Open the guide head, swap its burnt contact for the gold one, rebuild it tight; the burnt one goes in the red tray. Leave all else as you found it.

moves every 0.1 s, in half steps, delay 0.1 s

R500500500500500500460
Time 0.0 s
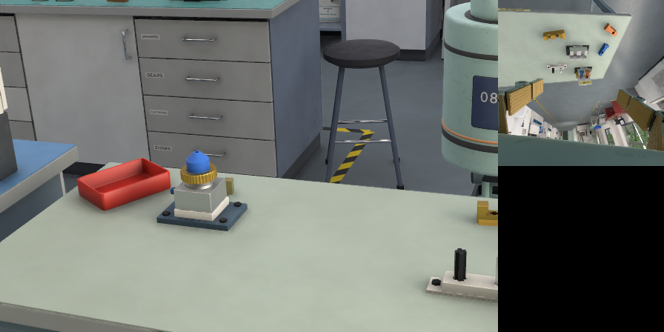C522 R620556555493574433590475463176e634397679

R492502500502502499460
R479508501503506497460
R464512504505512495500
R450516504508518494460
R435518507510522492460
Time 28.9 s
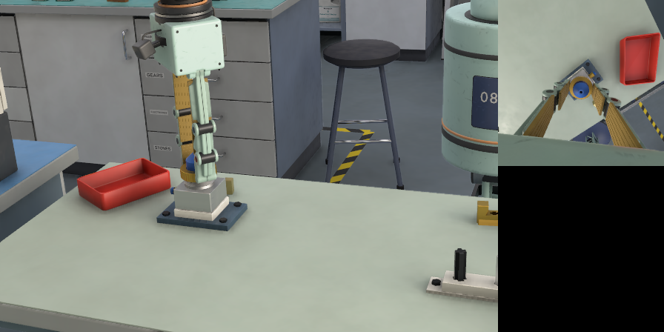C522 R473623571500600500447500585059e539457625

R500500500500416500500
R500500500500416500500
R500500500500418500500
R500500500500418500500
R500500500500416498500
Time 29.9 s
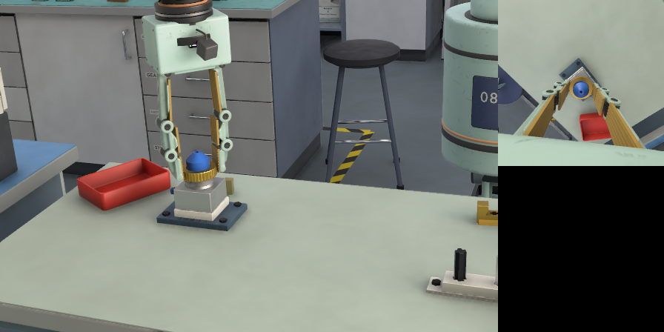C522 R473623571500600500410500456059e539457625

R500500500500416500500
R500500498500416500500
R500500500500418500500
R500500500500418500500
R500500500500416500500
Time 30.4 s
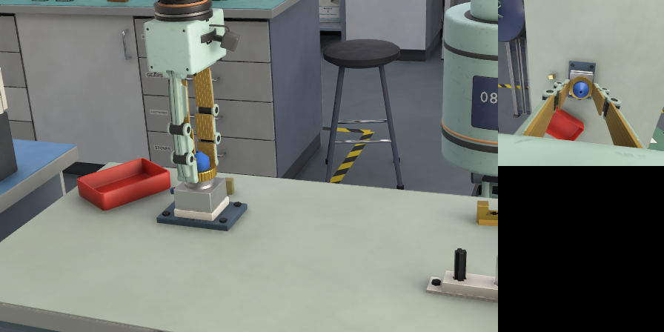C522 R473623571500600500467500406059e539457625

R500500500500416500500
R500500500500418500500
R500500500500428500512
R500500500500458500500
R500500500500486500500
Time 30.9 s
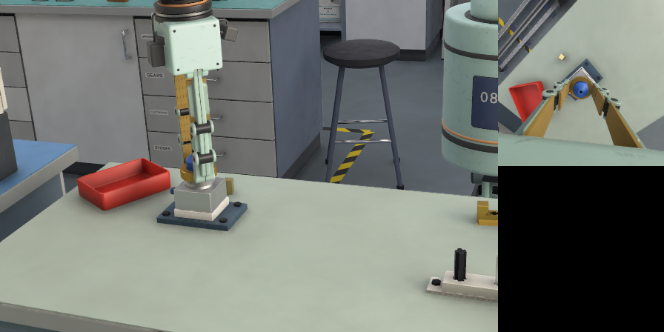C522 R473623571500600500539500408059e539457625

hold
R500500500500512500500
R500500500500542500500
R500500500500570500500
R500500500500582500500
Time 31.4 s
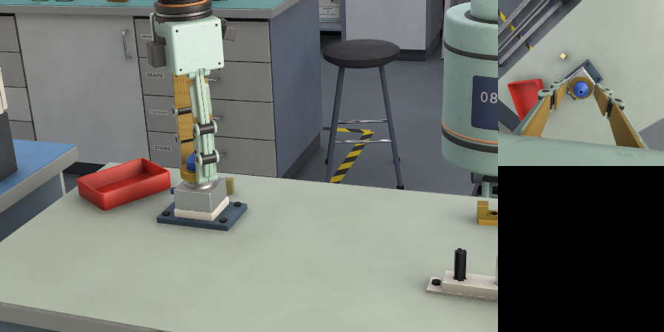C522 R473623571500600500527500404072e539457625

R500500500500584500500
R500500500500584500500
R500500500500584500500
R500500500500584500500
R500500500500582500500
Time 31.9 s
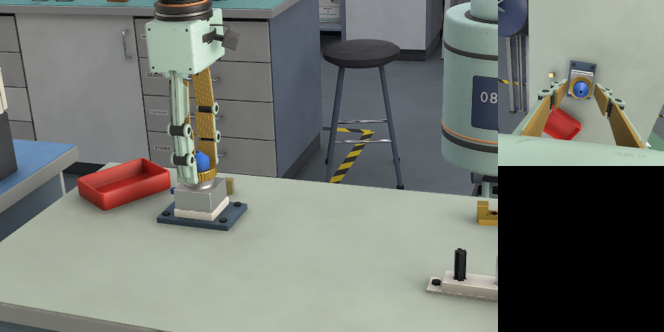C522 R473623571500600500451500413072e539457625

R500500500500582498500
R500500500500584498500
R500500500500584500500
R500500500502582500500
R500500500500582500500
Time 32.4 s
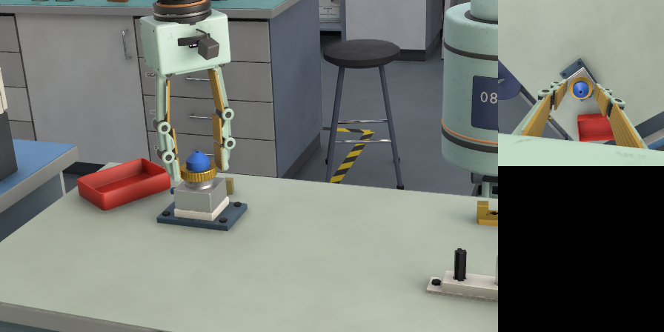C522 R473623571500600500407500464072e539457625

R500502500500584500500
R500498500500584500500
R500498498500582500500
R500500500500582500500
R500500500500584500500
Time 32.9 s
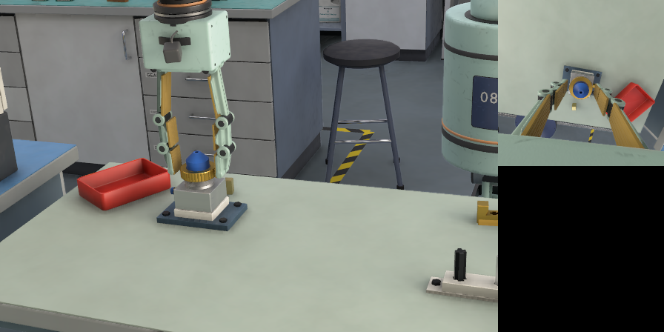C522 R473623571500600500408500539071e539457625

R500500500500582500500
R500500500500582500500
R500500500500582500500
R500500500500584498500
R500500500500584498500
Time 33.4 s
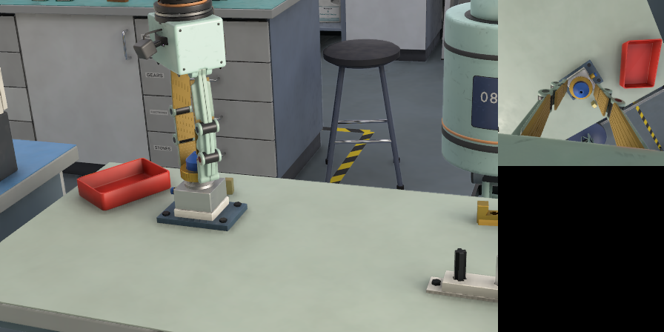C522 R473623571500600500461500592071e539457625

R500500500500584500500
R500500500500582500500
R500500500500582500500
R500502500500584500500
R500500500500584500500
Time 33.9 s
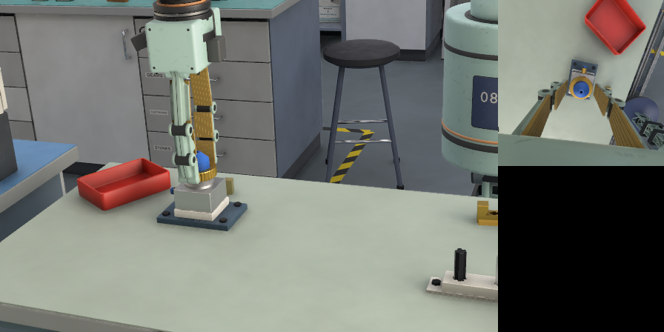C522 R473623571500600500537500593071e539457625

R500500500500582500500
R500500500500582500500
R500500500500582500500
R500500500500584500500
R500500500500584500500
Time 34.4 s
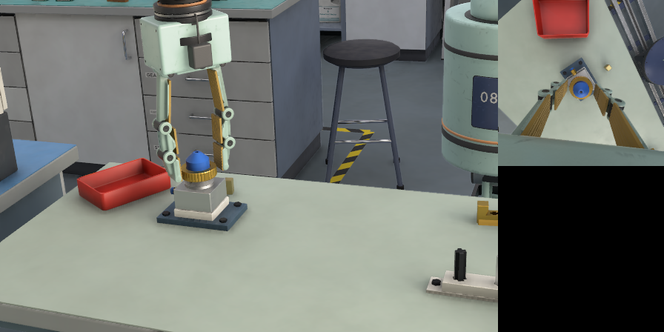C522 R473623571500600500591500541071e539457625

R500500500500584500500
R500500500500582500500
R500500500500582500500
R500500500500582500500
R500500500500568500500
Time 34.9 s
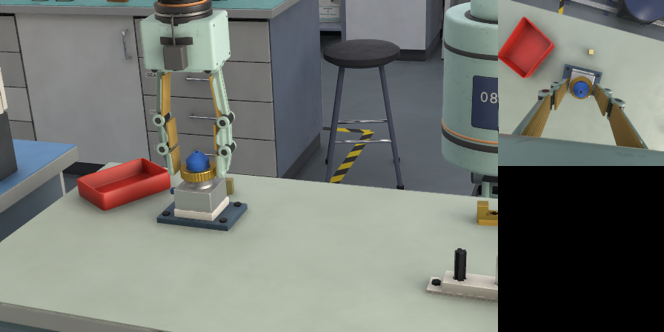C522 R473623571500600500591500458071e539457625

R500500500500536500500
hold
hold
R500500500500498500476
hold
hold
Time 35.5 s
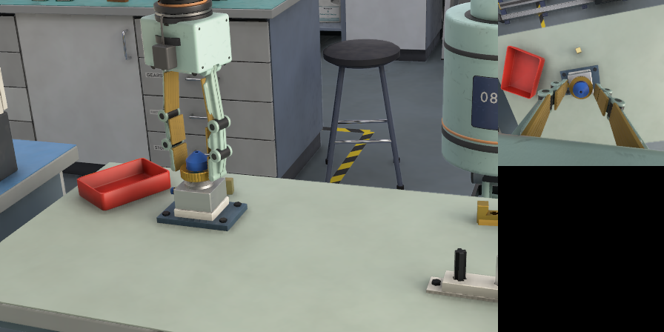C522 R473623571500600500579500438072e539457625

hold
hold
hold
hold
hold
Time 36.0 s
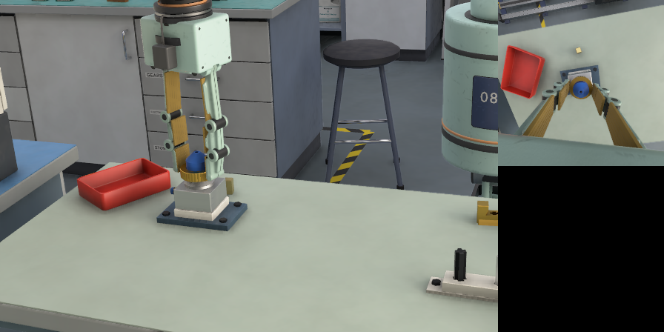C522 R473623571500600500579500439060e539457625

hold
hold
R500500500500466500500
R500500500500432500500
R500500500500418500500
R500500500500418500500
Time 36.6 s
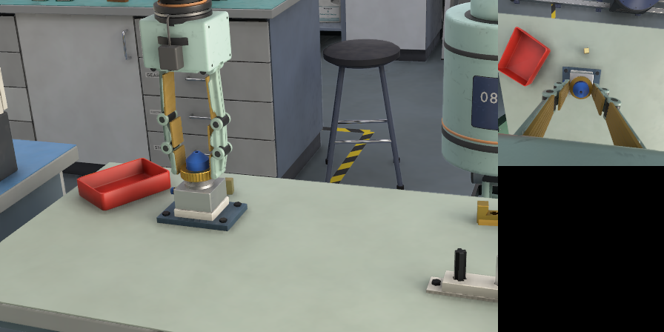C522 R473623571500600500594500467059e539457625

R500500500500418500500
R500500500500418500500
R500500500500418500500
R500500500500418500500
R500500500500418500500
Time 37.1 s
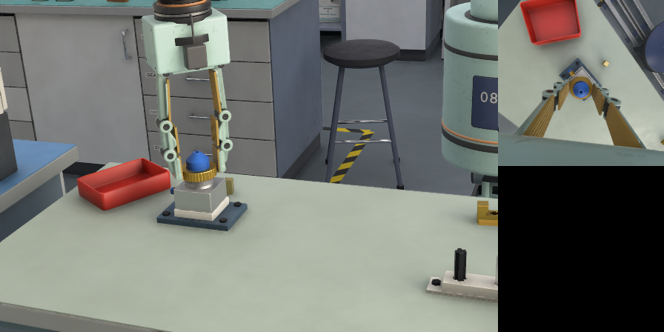C522 R473623571500600500588500548059e539457625

R500500500500418500500
R500498500500418500500
R500498500500418500500
R500498500500420500500
R500498500500418500500
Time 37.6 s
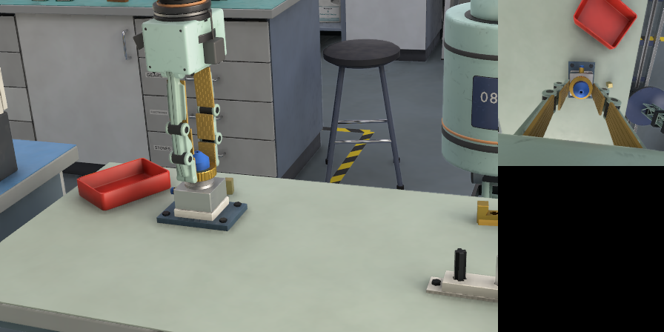C522 R473623571500600500531500595059e539457625

R500496500500418500500
R500496500500418500500
R500496500500418500500
R500498500500418500500
R500498500500426500500
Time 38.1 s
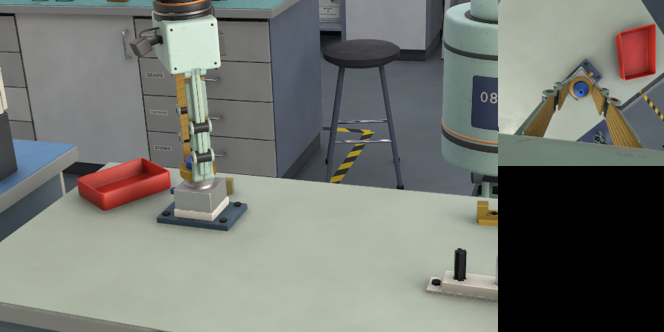C522 R473622571500600500464500593059e539457625

R500498500500456500500
R500498500500486500500
hold
hold
R500488500
R500474500498500501500
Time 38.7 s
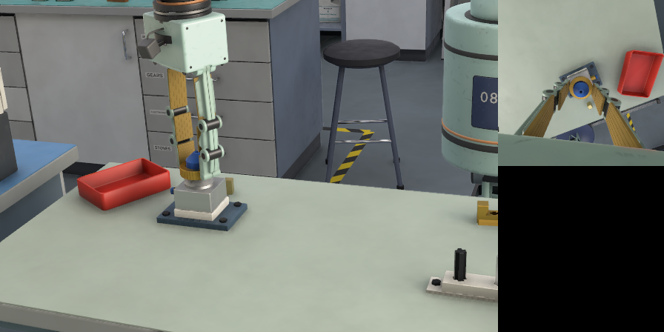C522 R473622571500600500440500580059e539456626

R500458500498498501500
R499448498497498503500
R496448483497498503500
R490456465497496503500
R480476436497494503500
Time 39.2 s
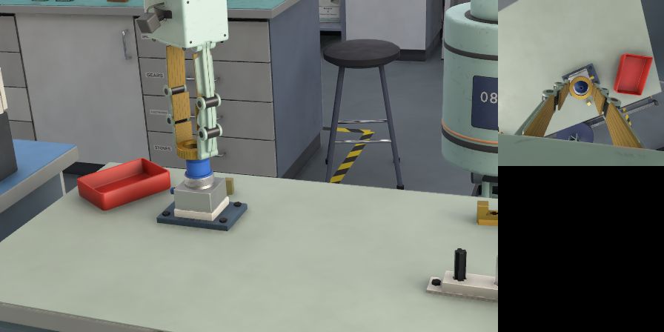C522 R473612570498600498439501579059e543450629

R473492413497492505500
R468506400494492507500
R468514400494492507500
R472532411494492507500
R478558427495492503500
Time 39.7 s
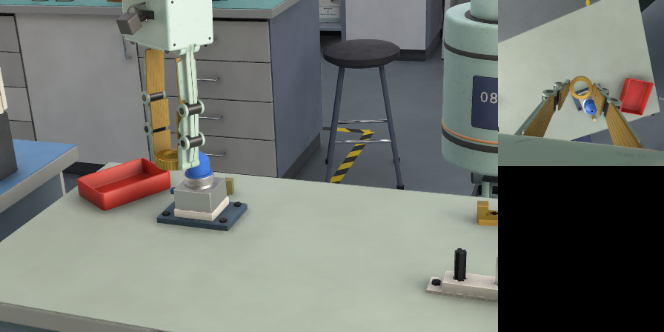C522 R466610548495600496434500575059e542460618

R486584456498494500500
R494600480501496496500
R499600496503498497500
R500590500503498497500
R500568502503498497500
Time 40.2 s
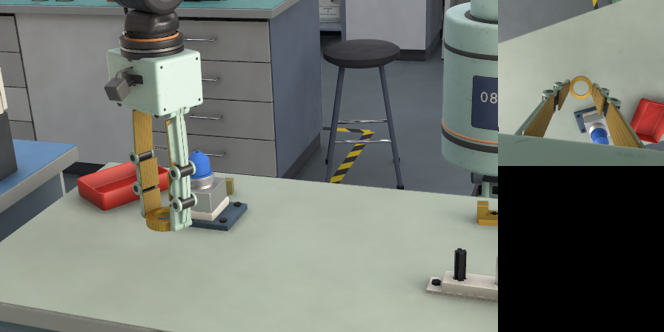C522 R463630537498600498430500571059e535480607

R500546502503500497500
R500524502
R500516502
R500504500
hold
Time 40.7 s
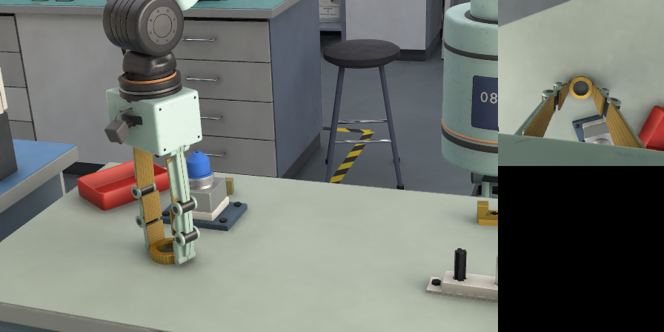C522 R463642538500600500430500571059e532489604

hold
R500500500
hold
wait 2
R500500500500500500516
hold
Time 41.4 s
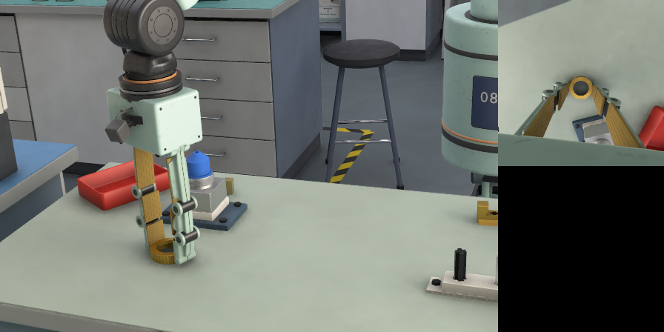C522 R463642538500600500430500571059e532488604

hold
hold
hold
hold
R500498500
R500492500497500503500
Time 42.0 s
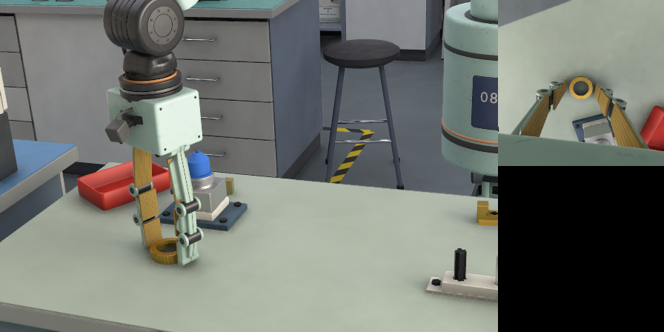C522 R463642538500600500430500571076e532488604

R500482500492500508500
R500464500487500513500
R500450500483500519500
R500436500480498522500
R502432500478498524500
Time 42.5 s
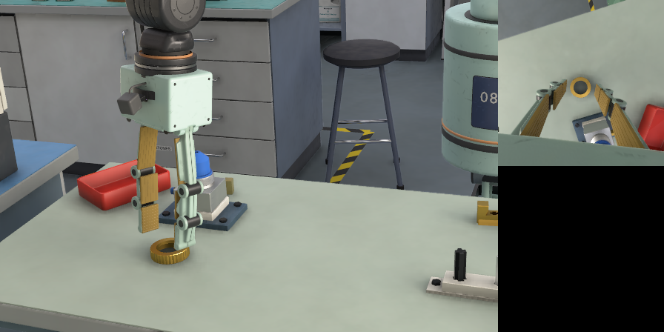C522 R463632537487598488429499571076e538472610

R501434504476500523500
R504438511476500523500
R508446520478500524500
R514456534478502525500
R523468551476502525500
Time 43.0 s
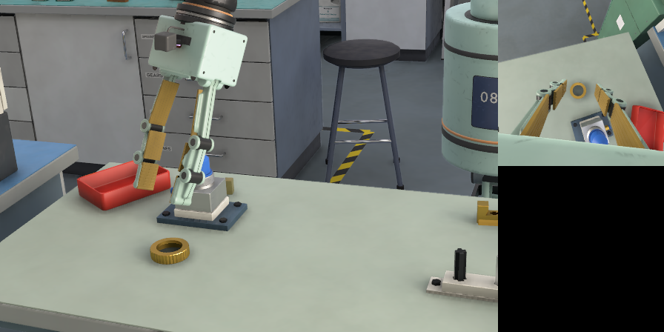C522 R464618540467589469430499571076e547455619

R531476569476504525484
R534486580478504524500
R537496585478504522500
R536502589479506520500
R536504583481506518500
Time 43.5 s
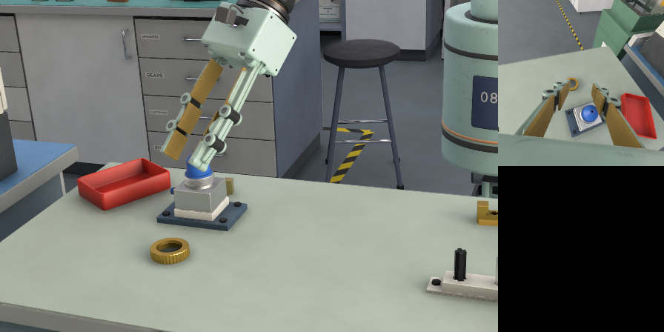C522 R473613560448571453432500574060e551444629

R528506570486504517500
R518510556489504514500
R501524529492504508500
R488532505497502505500
R478534489
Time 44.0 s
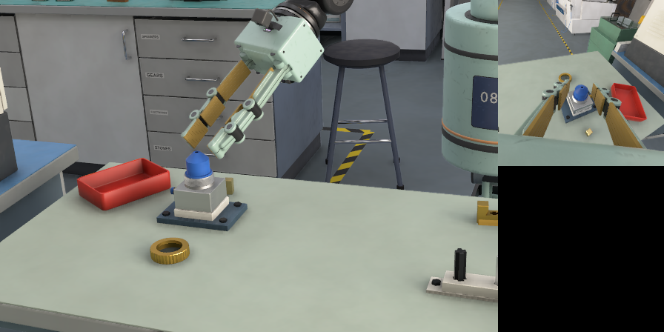C522 R478615575438558447435500576060e544448630

R479528485500502502500
R486518489
R495510495500500500500
R499502498
hold
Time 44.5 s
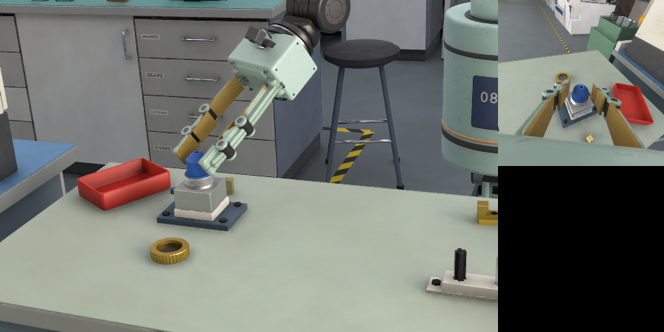C522 R475621572437557447435500576060e539455627

R498500500500500500474
hold
R500500500
hold
hold
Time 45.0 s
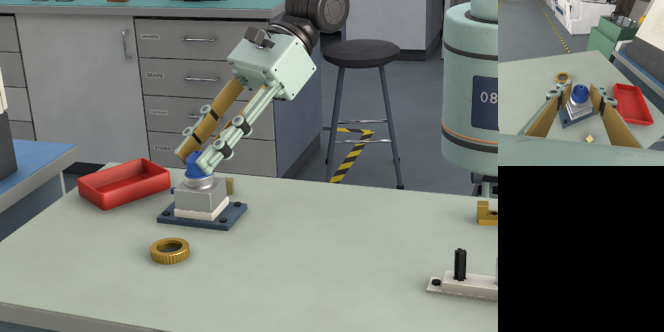C522 R474621572437557447435500576041e539455627

hold
hold
R500500500500500500495
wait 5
R500490500
R500478500
R500464500
R502458499
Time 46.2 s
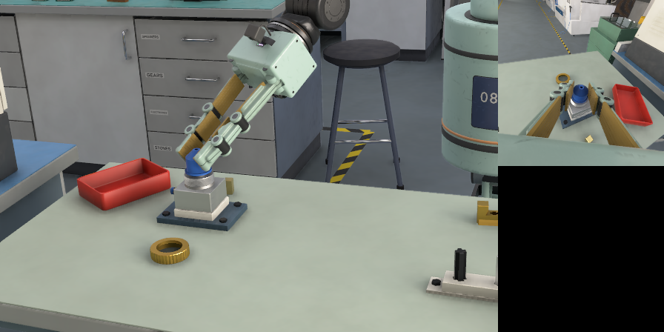C522 R475618572437557447435500576037e542452629

R514458495
R529464488500496500500
R556478478500492502500
R579492469498490501500
R593502462498488501500
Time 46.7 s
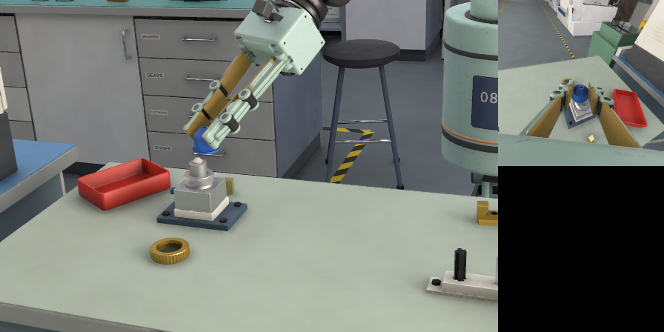C522 R481609570439557445433500574037e549445630

R598510461498486501500
R588528465498486500500
R572550472498488500500
R545578482500490498500
R523594491
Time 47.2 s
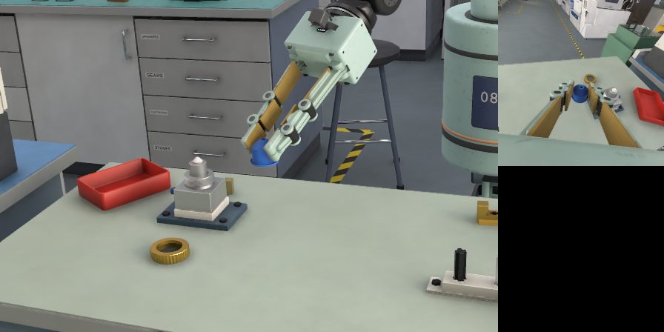C522 R504614561444556439426499568037e556449617

R507598497
R502588500500498498500
R500564500
R500544500
R500524500
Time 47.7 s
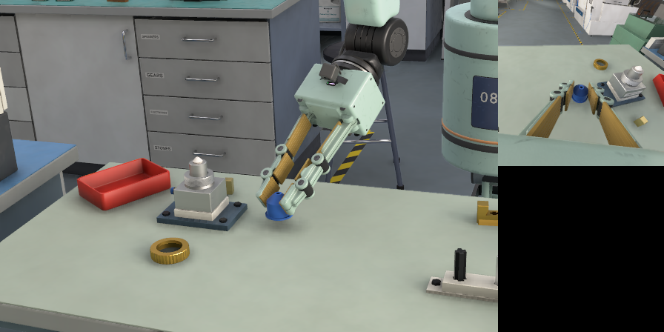C522 R507638560446556437424500565037e544473603

R500514502
hold
R500502500
hold
hold
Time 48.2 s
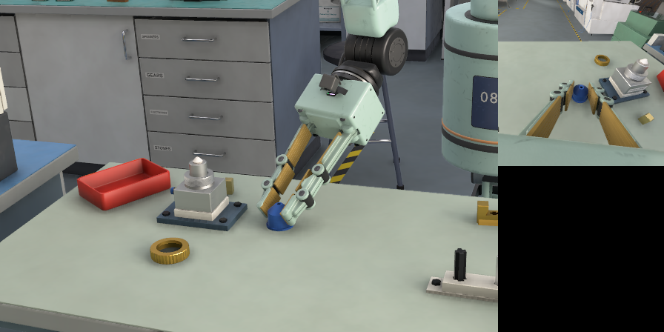C522 R507640560446557438424500565037e544475603

R500502500500500500520
hold
hold
hold
hold
hold
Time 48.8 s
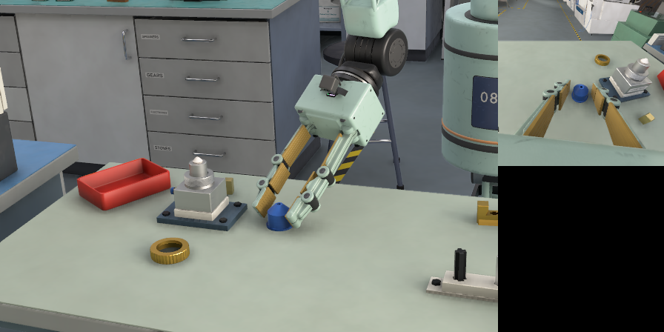C522 R507641560446557438424500565058e543475603

R500492500
R500480500
R500458500
R500432500500500502500
R493412504498502501500
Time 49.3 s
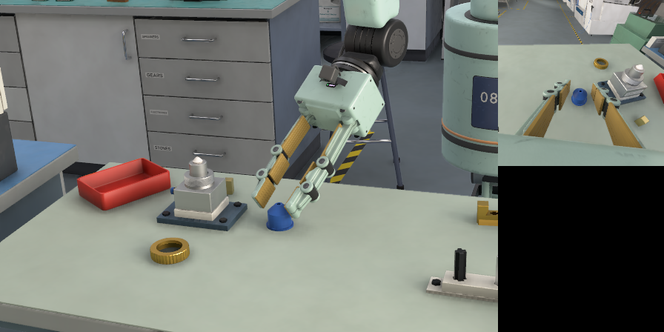C522 R507632560446556438424500565058e547466606

R483406512498504501500
R459420525500506500500
R437444541500510500500
R418472550500514498490
R409490556500514498500
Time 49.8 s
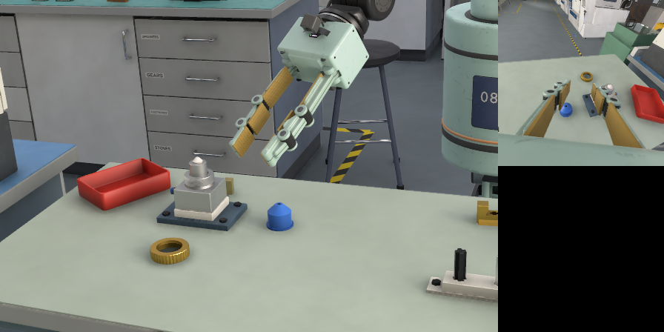C522 R497615566442556441428500570058e551450620

R414504550502514499500
R423518531502512500500
R441528507502508500500
R459532490
R477528484
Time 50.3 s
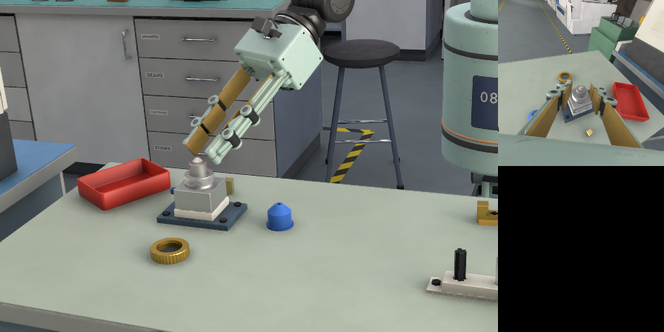C522 R477618574438558446435501576048e541452629

R489520487
R496508493
R499502498
hold
hold
